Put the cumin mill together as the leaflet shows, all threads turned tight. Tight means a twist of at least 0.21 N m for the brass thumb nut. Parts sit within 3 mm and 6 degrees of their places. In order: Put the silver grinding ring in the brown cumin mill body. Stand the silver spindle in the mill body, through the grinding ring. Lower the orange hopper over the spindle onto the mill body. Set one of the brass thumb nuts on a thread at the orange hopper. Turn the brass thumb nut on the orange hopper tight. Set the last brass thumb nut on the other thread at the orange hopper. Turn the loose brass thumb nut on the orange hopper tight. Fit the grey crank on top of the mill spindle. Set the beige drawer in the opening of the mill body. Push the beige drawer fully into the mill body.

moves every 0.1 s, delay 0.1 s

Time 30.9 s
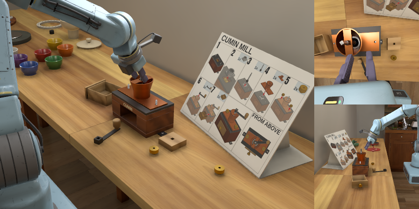C527 R491627530533587537576500435035e400550494

R514518458500480500500
R513519460500481500500e547485480
R512520465500482500500
R510524469500482500500e540504503
R509527472500482500500e537514516
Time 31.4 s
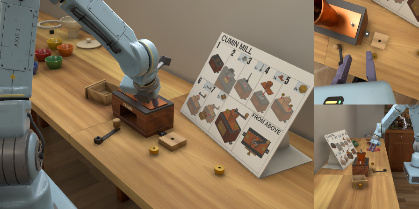C527 R498638509517587547594500466037e427539481

R508531476500482500500e540519520
R506534479500483500500
R505529484500486500500
R503519490500491500500
R501510495500495500500
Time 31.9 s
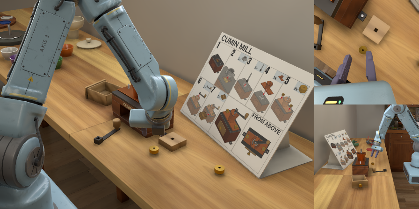C527 R502654497503586550600500495037e448547489

R500504498
hold
hold
hold
R500507501
R499516502
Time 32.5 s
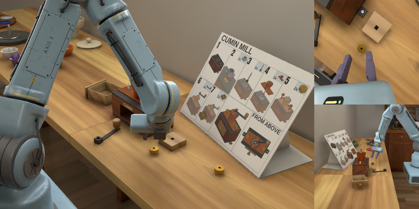C527 R502656497501586550600500497037e452549489

R499522503
R499523505
R499520506
R498514506499500500493
R498507504
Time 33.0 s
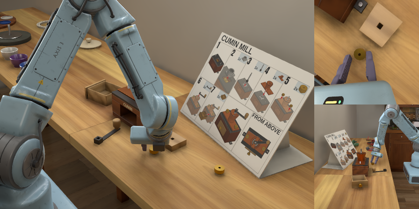C527 R502667499501587550600500497037e457557496

R498503502
hold
R499500500
R499500500500500500470
hold
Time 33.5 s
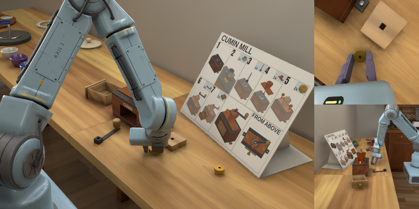C527 R501668500501587549600500497028e457558498

hold
hold
hold
hold
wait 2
R500496501
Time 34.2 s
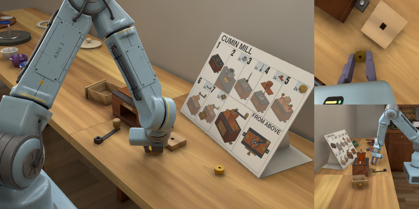C527 R501668500501587549600500497027e457558498

R500490501
R500481502500499500500
R501472505
R501463509500498500500e476477484
R501459514500497500500
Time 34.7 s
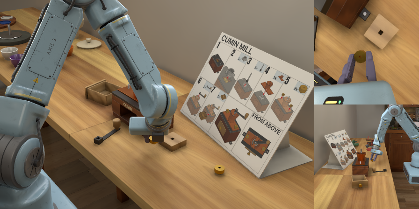C527 R501658502501587549600500499027e452552493

R501462522500497500500
R502468529500496500500
R503475538500496500500
R503483543500497500500
R502489543500497500500
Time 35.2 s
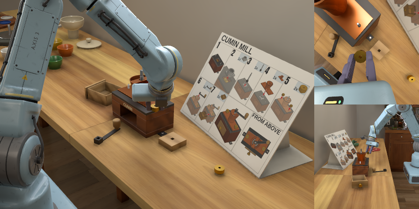C527 R502640517497587549600500505027e440544488

R502493537501497499500
R502495527501498499500
R501497518500498500500
R501499509
hold
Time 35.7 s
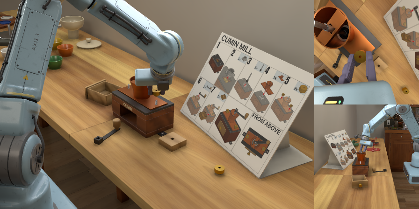C527 R502637533496587549600500510027e437548494

R500499499
hold
hold
hold
R500505499e500504504
R500509499
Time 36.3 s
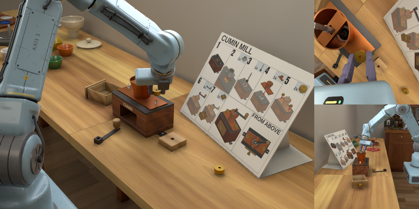C527 R502637533495587549600500510027e437548494

R499509500
R500506499
R500505499
R500505500
hold
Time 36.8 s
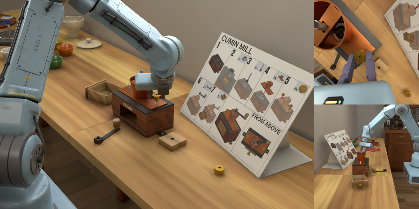C527 R502641532495587549600500510027e438550496

hold
hold
R500503500
R500506500501500500510
R500505500
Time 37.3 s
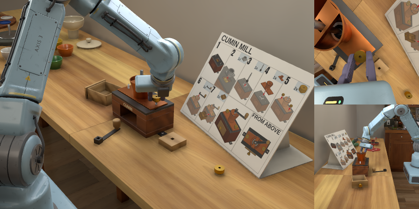C527 R502643533496587549600500510027e438551497

hold
hold
R500500500
R501500500
R502500500500498500500
R502500502500487500500
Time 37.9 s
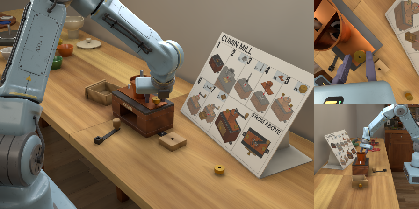C527 R502643533495587550599500510037e439552497

R500500504500473500500
R498500505500461500500
R496499506499453499500
R495500505497450497500e525512502
R494500504496451495500e515512506
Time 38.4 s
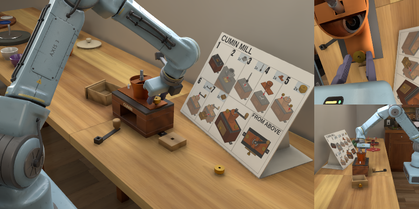C527 R502643535467588536573499569037e452554495

R493500503495453491500
R494500501495455486500
R494500501497455484500
R493500500500454483500
R494500498503456484500
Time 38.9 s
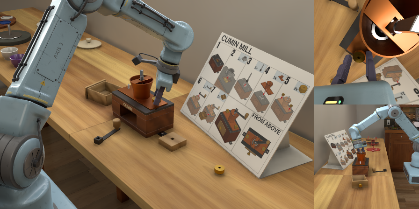C527 R498643536473596499491499600037e452556497

R494500497505456485500
R495500497507455487500
R494500496508454490500e491483482
R495499494505452494500
R496500494502451498500
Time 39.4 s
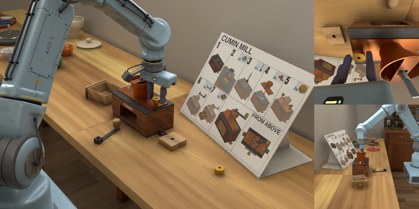C527 R495643534499600500417499556037e445547490

R499500493501450499500
R499500492500449499500
R500499492500449500500
R502500492500450500500
R504500493500449500500
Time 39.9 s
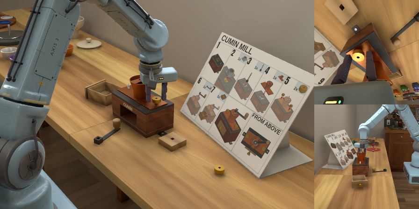C527 R495644530499600500407499462037e451544481

R505499494500449499500
R507500495500449499500e511500491
R507500496500451500500
R506500498500458500500
R505500499500468500500
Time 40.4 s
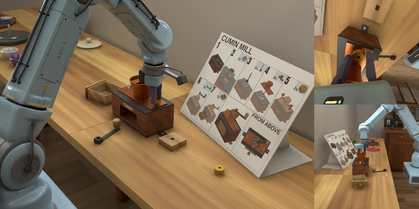C527 R498643527500600500477499403037e458543475

R502500500500482500500
R501500500500494500500
hold
hold
hold
R500501501500500500496
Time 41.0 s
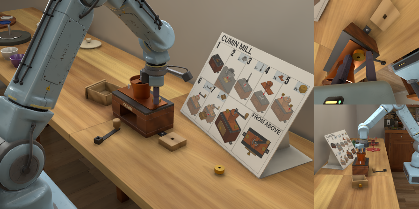C527 R499643527500600500500500400037e461543474

R500502502500502500463
R499502503500509500500
R498501503500519500500
R497501502500535500500
R496501503500549501500
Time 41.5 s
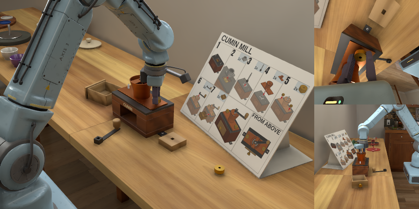C527 R498644528500600500479500402027e460544475

R496501504500555501500
R496501505500556500500e483501515
R497501506500556500500e483502516
R499501506500557501500e485504516
R500502506500558501500
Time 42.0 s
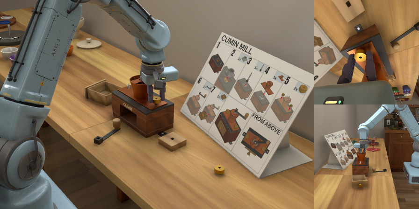C527 R496644531500600500405500469027e452544481

R501502506500558501500
R503502505500558501500
R504502505500558501500
R505502504500560501500
R505502503500559501500
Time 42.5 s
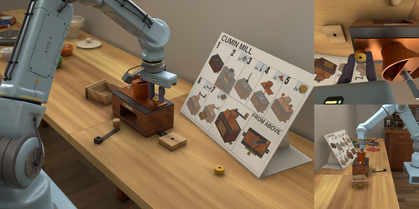C527 R497644534501600500430500571027e445547490

R506502501500559501500e487512520
R506502500500558501500e487514521
R504502499500540501500e492510514
R501502499501518501500
hold
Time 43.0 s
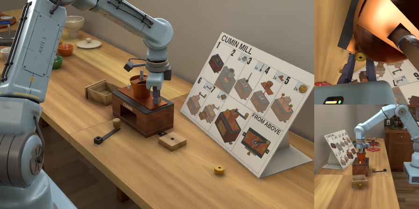C527 R500644535501600500515500599027e438553499

hold
R499503501500491500510
R497503503500480500508
R495502503500464500500
R493500500500449500500
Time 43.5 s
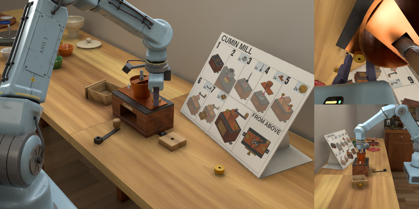C527 R499645536501600500494500600035e439552498

R492499497500443500500
R493499496500441500500
R494499494500441500500e511491483
R496500492500442500500e510492484
R497500492500442500500
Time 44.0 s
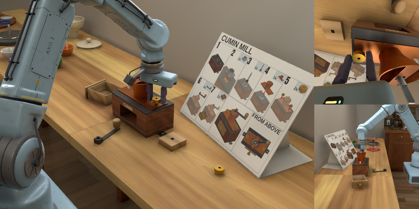C527 R495644533500600500409500541035e446547489

R499500491501441500500
R501500492501443500500
R503499492500444499500
R505500493500444499500
R506500494500445500497
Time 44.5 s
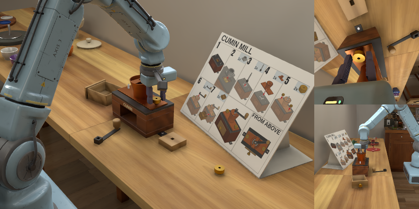C527 R495644529500600500422500437035e454544480

R508500496500444500500e514501490
R508500498500445500465
R504500501500467500500
R500500501500499500500
R497500502500527500500
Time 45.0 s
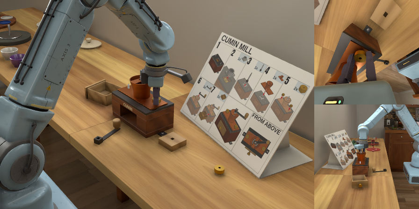C527 R499644528500600500492500400028e461544475

R495500503500545500500
R495500504500554500500
R495500505500557501500
R497500506500557501500e484502515
R498501507500556500500
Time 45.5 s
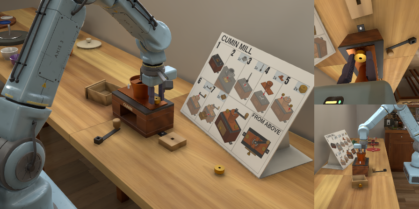C527 R496644530500600500417500444027e455544479

R499501507500557500500
R501501507500559501500
R502501507500559501500
R504501507500560501500
R505501506500560501500e485510520
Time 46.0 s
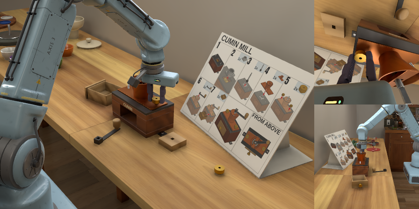C527 R496644533500600500412500548027e447546487

R506501504500560501500
R507501503500559500500
R507502501500560500500
R506501501501545500510
R502501502500513500508
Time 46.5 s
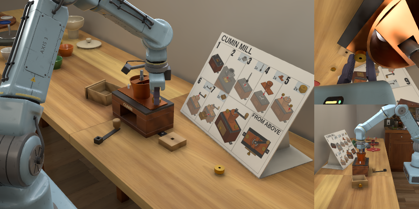C527 R499644535500600500502500600027e440552497

R498501503500482500500
R494501502500458500500
R492500499500445500500e509489485
R492499497500442500500e509489484
R493499495501442500500e511489482
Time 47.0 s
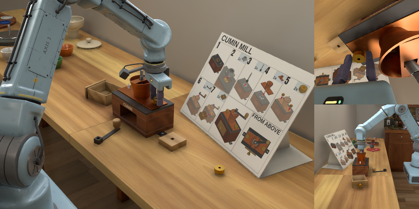C527 R497645535500600500446500584035e442550494

R495500493501441499500
R497500492500442499500
R498499492500442499500
R500500491500442500500
R502499491500444500500
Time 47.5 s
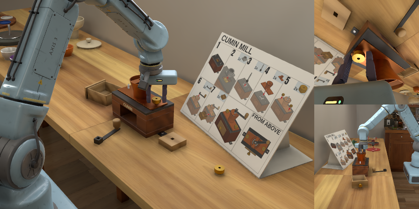C527 R495645531500600500401500487035e450545484

R503500492500445500500
R505500493500444499500e512499488
R507500495500445499497
R508500498500444500500
R508499499500451500466
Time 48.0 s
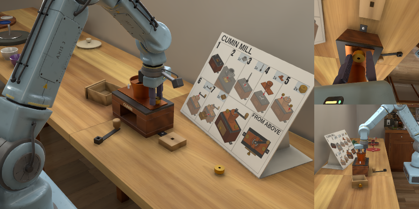C527 R497645528500600500463500407032e457543477

R503500501500480500500
R498500502500510500500
R495500503500536501500
R494501504500551501500
R494501505500555500500e483500514
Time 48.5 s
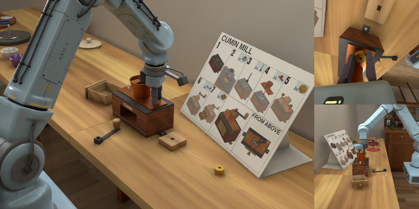C527 R498645528500600500459500409027e460544476

R495501506500556500500e483501515
R496501507500557501500e484502515
R498501508501556501500
R499501508500558501500
R501501508500558501500
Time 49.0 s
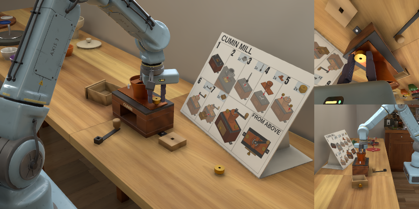C527 R496644531500600500400500491027e451544483

R503501508500560500500
R504501507500560501500
R506501506501561501500e486511520
R507502505500560500500
R507502503500559500500
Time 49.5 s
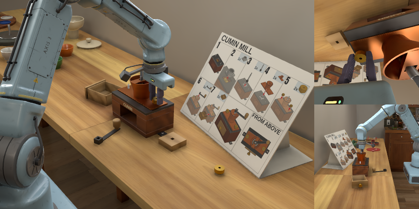C527 R497644534500600500449500586027e443548492

R508502501501558500500
R506502500500539500500
R503502500500516500500
hold
hold
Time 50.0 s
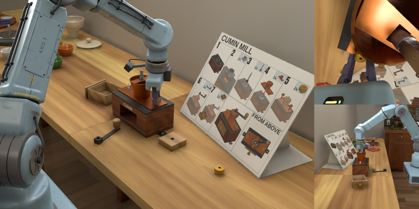C527 R499644535500600500515500599027e438553499

R500501502501492500510
R498501503501481500508
R495501502500465500500
R492500500500449499500e508491487
R492499498500442499500e509489484
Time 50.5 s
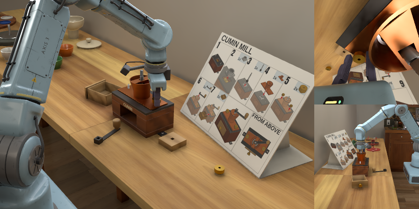C527 R498645536500600500475500597035e441551496

R492499496500442500500e511489482
R494499493500442500500e512490482
R496500492500441499500
R498500492500441499500
R499500491500441500500
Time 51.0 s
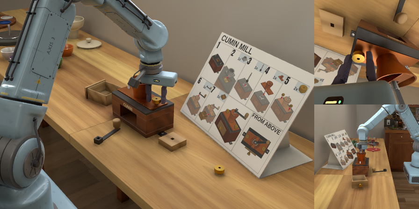C527 R494645533500600500402500519035e447546487

R502499491500443500500
R503499492500444500500
R504500493500445500500
R506500494500444500497e513499488
R508500496501445500500e513501490
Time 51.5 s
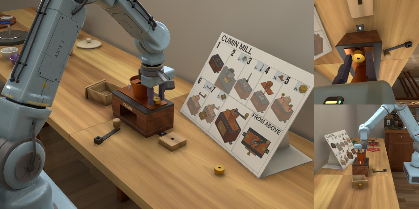C527 R496645528500600499438499422035e456543478

R508500499501446500465
R506500501500467500500
R501500502500499500500
R497500502500527500500
R495500503500546500500
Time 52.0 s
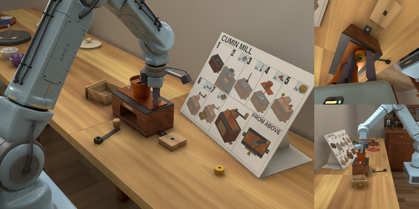C527 R498645528500600500484500401027e461544475

R495500504500554500500
R495500505500557501500
R496500506500557501500
R497501506500557501500
R498501507500558501500e483504518
